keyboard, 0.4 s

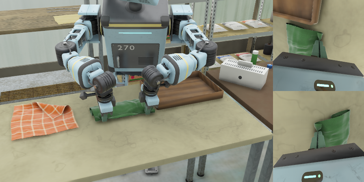R -141 733 1073, -8 97 24, -28 -25 93, 2. L 49 736 1132, -7 97 24, 27 25 -93, 2. Base. Camera 757, 0 49 87, 100 0 0

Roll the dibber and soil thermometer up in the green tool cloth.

R> d1 s2 z18 L> d1 s2 z18
